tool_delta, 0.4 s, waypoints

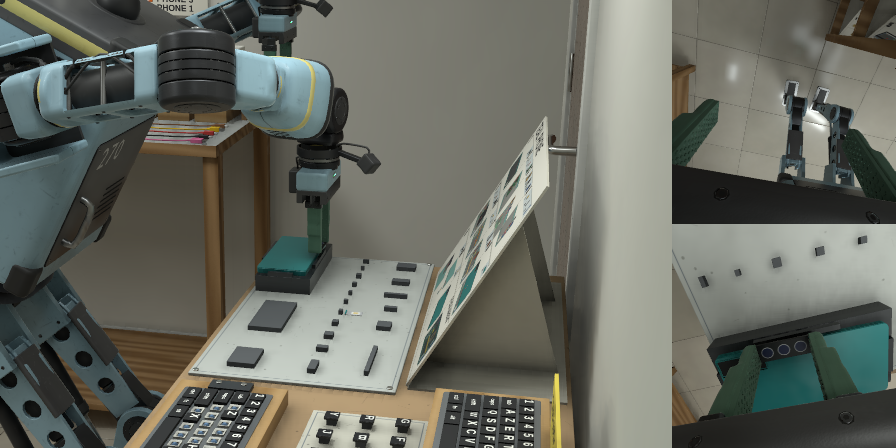R -21 496 1540, 0 100 -1, -20 -1 -98, 44. L -103 300 1893, 0 100 0, -17 0 -98, 110. Base. Camera 1405, 0 29 96, 100 -1 0

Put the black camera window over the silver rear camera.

R488457500501500500495 L500500500 B500500500
